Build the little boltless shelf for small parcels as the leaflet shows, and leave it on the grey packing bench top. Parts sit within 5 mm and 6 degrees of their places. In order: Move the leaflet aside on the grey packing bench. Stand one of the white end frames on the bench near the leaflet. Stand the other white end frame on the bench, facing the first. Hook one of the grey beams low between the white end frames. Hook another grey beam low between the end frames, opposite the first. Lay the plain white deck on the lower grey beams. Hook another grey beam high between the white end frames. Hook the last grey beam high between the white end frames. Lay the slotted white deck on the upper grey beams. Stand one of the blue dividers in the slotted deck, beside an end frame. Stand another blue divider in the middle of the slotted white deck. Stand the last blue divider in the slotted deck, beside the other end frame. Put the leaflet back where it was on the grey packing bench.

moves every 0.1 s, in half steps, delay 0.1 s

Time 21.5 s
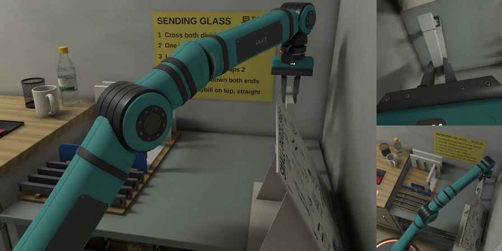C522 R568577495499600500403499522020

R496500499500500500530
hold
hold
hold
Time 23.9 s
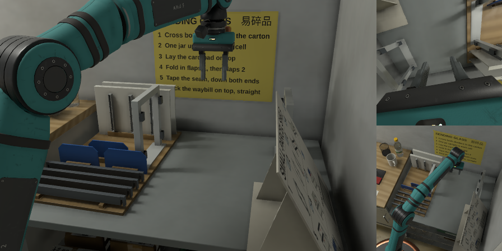C522 R506558499500600500403500524050

R345476507
R345480507
R349488507
R363506506
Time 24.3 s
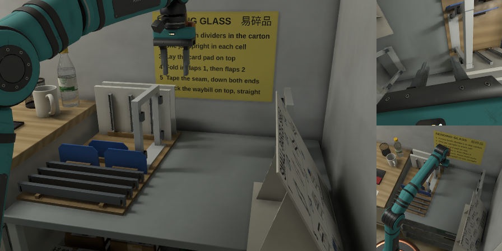C522 R482555500500600500403501525050

R385524502
R424538501500502502500
R459540500
R487526499
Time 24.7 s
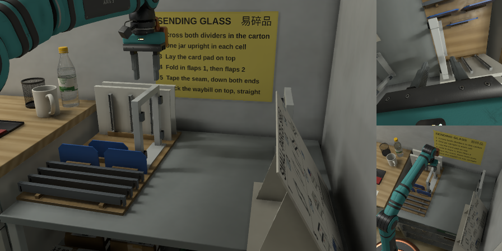C522 R463561501500600500403500526050

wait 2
R499498496
hold
R499502498
R501528498
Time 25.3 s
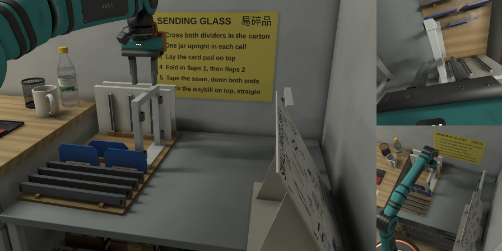C522 R463563501500600500403500526050

R501556498
R501570498
R501560498
R501534498
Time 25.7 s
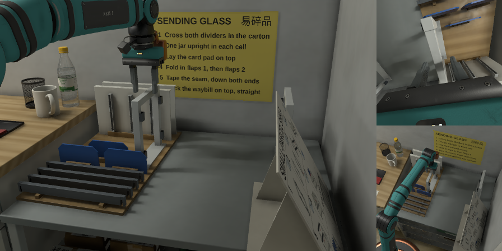C522 R463572502500600500403500526050

hold
R499500496
hold
R499498498502500499460
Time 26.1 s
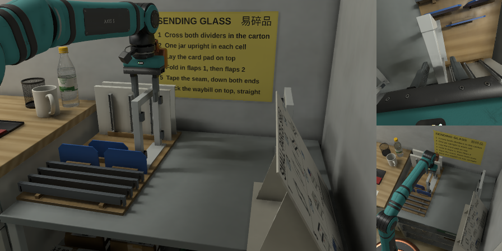C522 R463575501500600500403500526050

R499496498502500499460
R499496498500500500460
hold
hold
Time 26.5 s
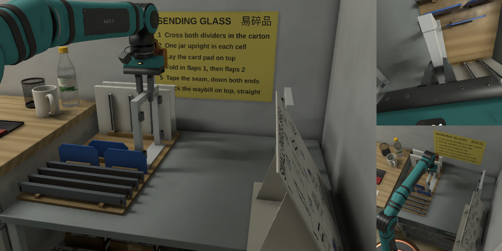C522 R463575501500600500403500526020

hold
R499486498
R499468498
R501460498
R501466496
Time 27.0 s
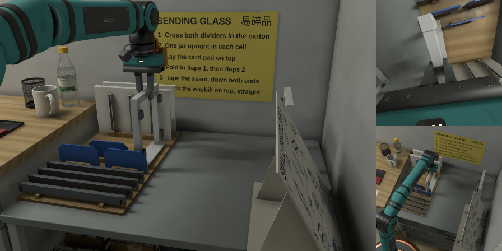C522 R463573502500600500403500526020

R501478496
hold
R499492498
hold
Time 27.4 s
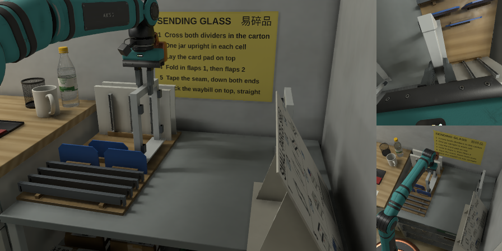C522 R463570501500600500403500526020

hold
hold
R503494495
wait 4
R531494498502502499500
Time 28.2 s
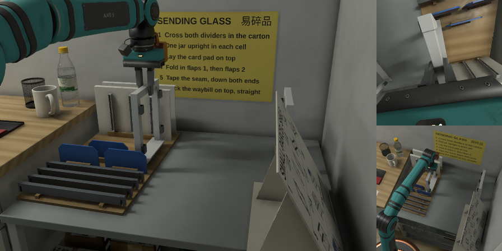C522 R463570501500600500403500526020

R565492502502506499500
R604494512
R617496524500502500500
R605502547500494500500
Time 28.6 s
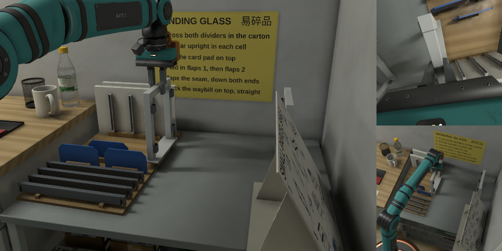C522 R475570502500600501404500528020

R580510560500490500500
R546520554500490500500
R521526532
R504518509
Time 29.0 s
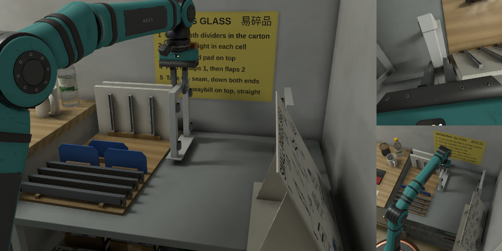C522 R489574512500600500403499523020

hold
R500496498
hold
hold
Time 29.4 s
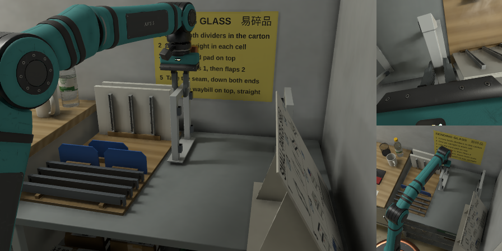C522 R489576513500600500403500523020

R500498498
R500502498
R500504498
R500504498
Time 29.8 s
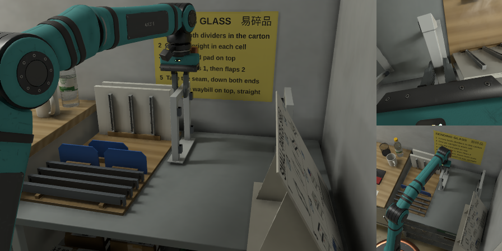C522 R489576513500600500403500523020

hold
R499502496500500500530
hold
hold
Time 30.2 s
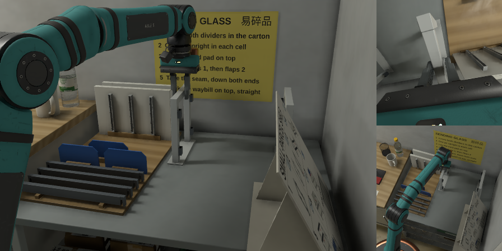C522 R489577513500600500403500523038

hold
hold
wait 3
R500492498
R500466498
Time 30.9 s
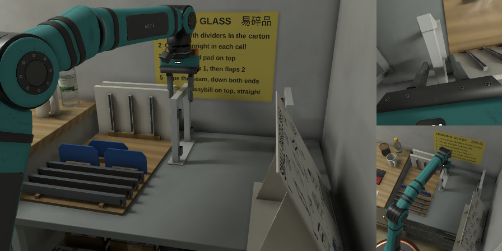C522 R489577513500600500403500523050

R494438493500504500480
R470430476500522500500
R442444454500544500500
R417468437500562500500
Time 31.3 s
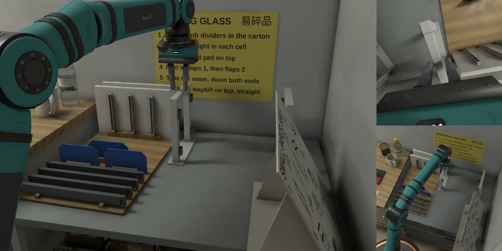C522 R486569511500600500404500530030

R410488430500568500500
R407508429500570500500
R406520431500570500500
R407532430500570500500
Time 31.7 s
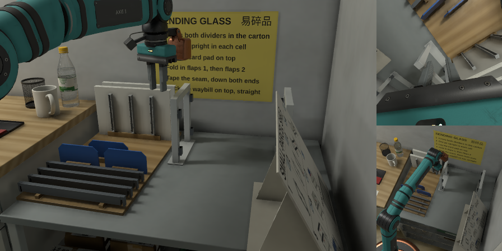C522 R471568500500600500424500565030

R407540428500570500500
R408552430500570500500
R407558430500572500500
R406566430500572500500
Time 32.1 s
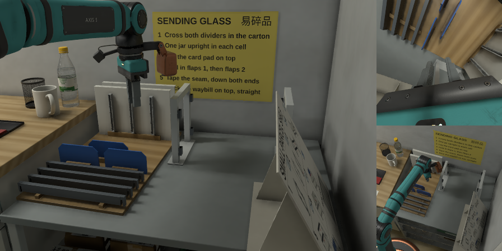C522 R454575488500600500458500591030

R408570429500570500500
R409578430500568500500
R413584434500566500500
R427588444500556500500
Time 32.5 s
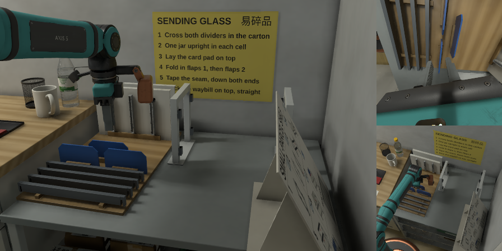C522 R438589476501600500500500600030

R444586457500544500500
R466570474500526502500
R483552485
R494528493500504502500
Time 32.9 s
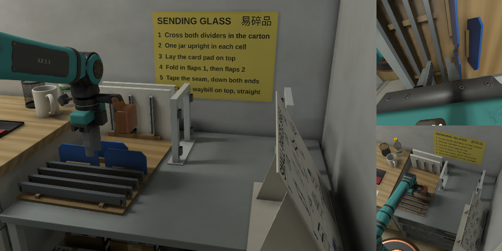C522 R429603469500600500525500597030

hold
hold
hold
R499524498
R499552498
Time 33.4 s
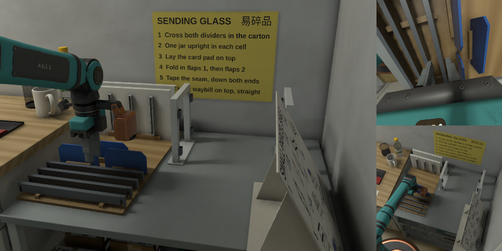C522 R428606469500600500526500597030

R499566498
R500554500
R499530498
hold
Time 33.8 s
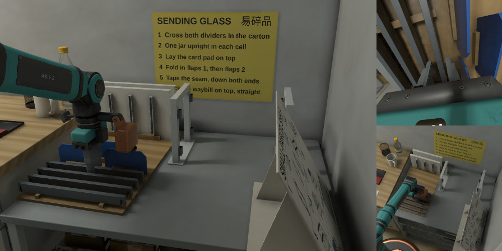C522 R428616469500600500526500597030

hold
hold
R501498498500500500470
hold
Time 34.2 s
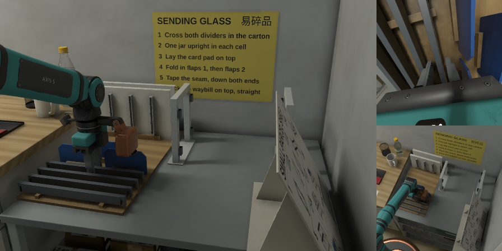C522 R428617469500600500526500597030

hold
hold
R499482498
R499456498
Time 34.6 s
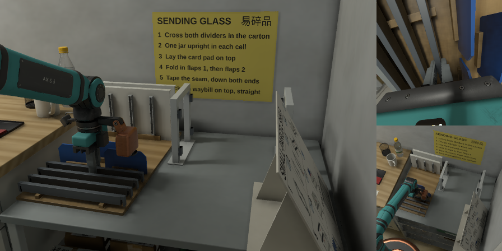C522 R428617468500600500526500597011

R499436498
R499432498
R499452498
R500472500
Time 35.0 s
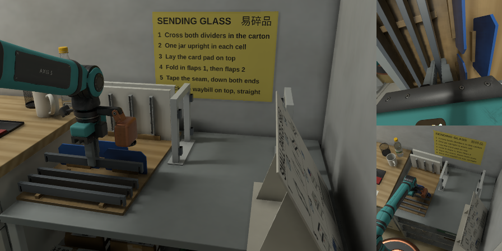C522 R428609468500600500526500597011

hold
hold
hold
R499464496
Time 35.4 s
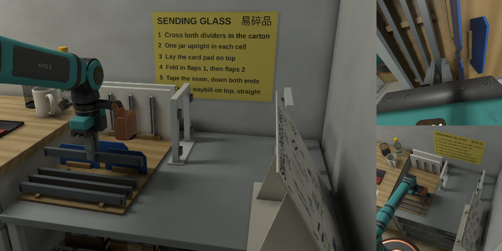C522 R428606469500600500526500597011

R499428498
R501384498
R506364498
R518352504500498500500
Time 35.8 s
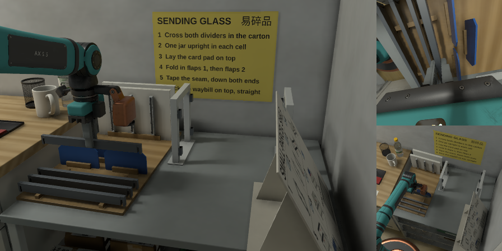C522 R429590469500600500526500597011

R534354512500496500500
R563370521500492500500
R590392531500488500500
R616424538500484500500
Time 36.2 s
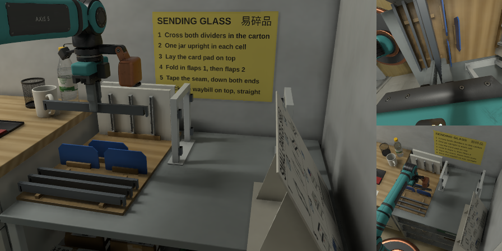C522 R435569471500600500523500597011

R631452545500482500500
R639478546500482498500
R644490547500482498500
R644498547500482498500
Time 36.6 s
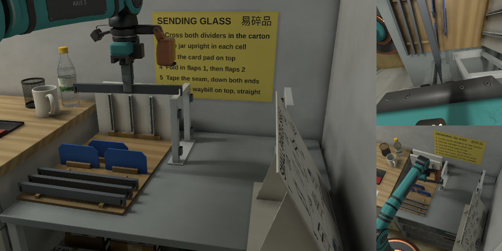C522 R458561479500600500512500599011

R644498549500482500500
R644500549500482500500
R645498549502482498500
R645500549502482498500
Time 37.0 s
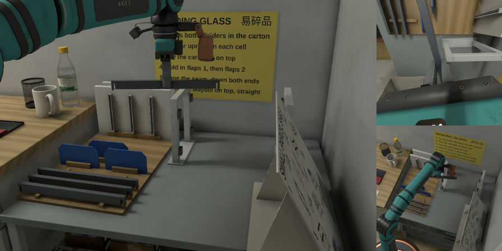C522 R483561488499600499501501600011

R644498549500482498500
R644500549500482500500
R643504549500482500500
R640514547500482500500
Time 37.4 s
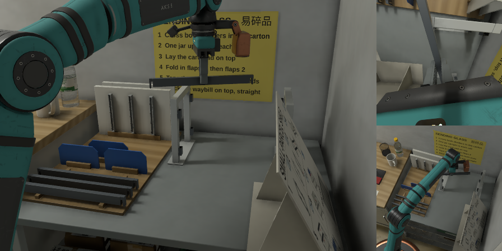C522 R509561497500600500490500599011

R626530543500484498500
R587572529500488498500
R540610513
R507636503502502498500
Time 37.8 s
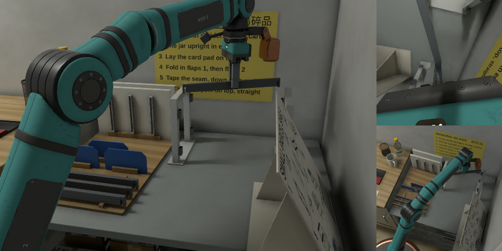C522 R529569504500600500481500598011

R498638510502512498500
R503618525500528500500
R507592540500540500500
R510568548500548500500
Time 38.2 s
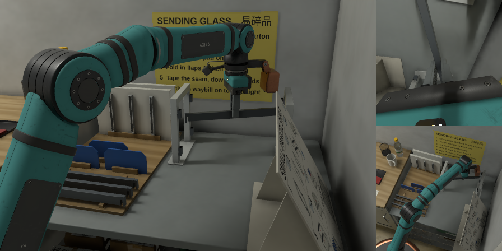C522 R531594508500600500494500600011

R509556547500548500500
R506542538500540500500
R504532528500528500500
R502514514502516500500
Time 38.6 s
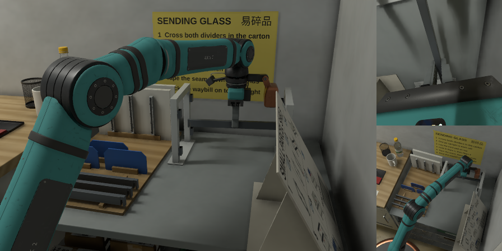C522 R532602514500600500518500598011

hold
hold
hold
hold
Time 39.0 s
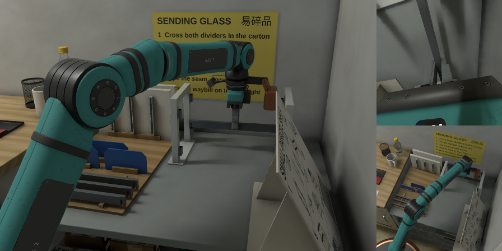C522 R532604516500600500523500597011

hold
hold
R498496500
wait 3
R500498510
R503500524
R506504534
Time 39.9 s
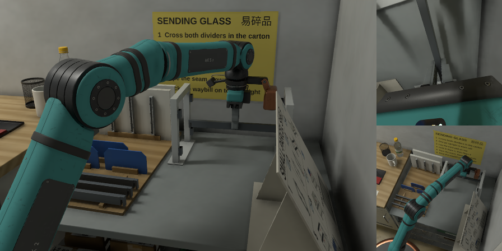C522 R532604516500600500523500597011

R506506534
R503510524
R503516512
R501520504
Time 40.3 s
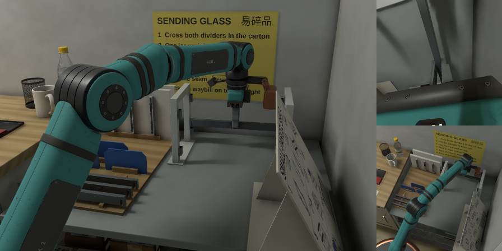C522 R533605522500600500523500597011

R500524500
R500524498
R498524498
R500516498
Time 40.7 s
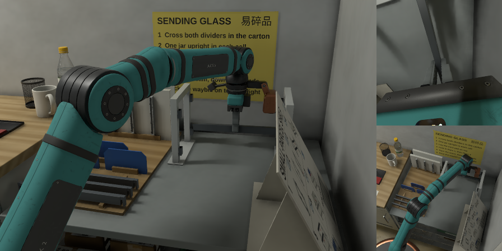C522 R534610523500600500522500597011

R500508498500500500518
hold
hold
hold
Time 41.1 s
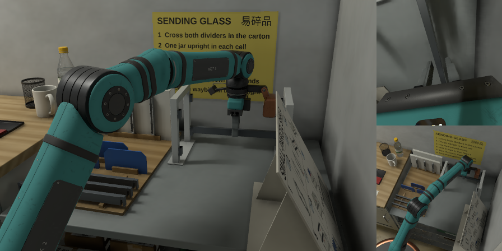C522 R534612523500600500523500597029

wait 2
R497464495
R493430487
R482392465
R470378441
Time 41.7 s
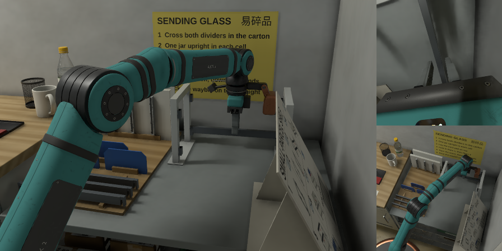C522 R533608522500600500523500597029

R459374421500496500500
R449382411500488500500
R434404404500472500500
R418428400500454500500
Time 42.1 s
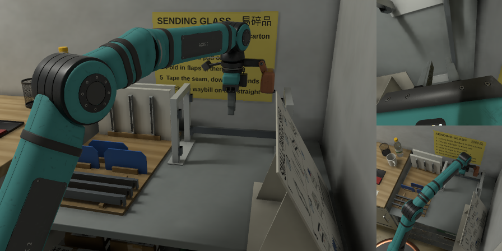C522 R527587511500600501520499598029

R407456401498438500500
R404478406498430500500
R403494410498428500500
R404498413500426500500
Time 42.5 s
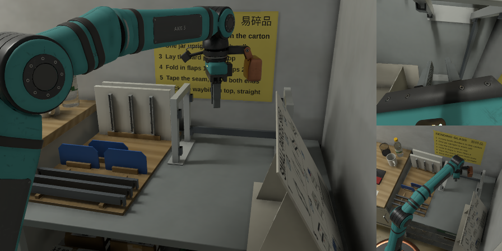C522 R512578494500600500488500599029

R405498415500426500500
R406500419500426500500
R407502426500428500500
R407504434500428500500
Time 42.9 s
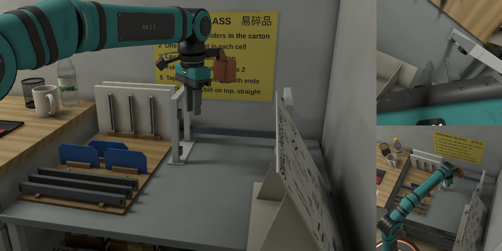C522 R496578479501600500446500584029

R411506442499426502500
R413508448499426501500
R416510456498426501500
R416512464500428500500
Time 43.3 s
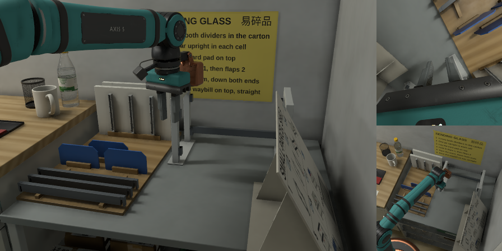C522 R478580468500600500412500547029

R417516472500428500500
R417518479501426502500
R421520484500426502500
R423520489500426502500
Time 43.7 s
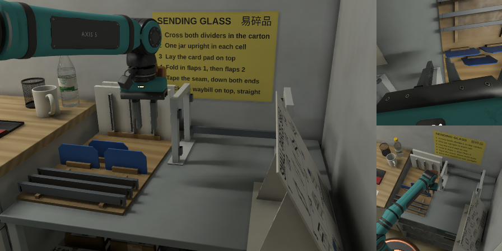C522 R465583463501600500400501510029

R422520492500428500500
R422522493500428500500
R421524492500428500500
R422522492499426502500
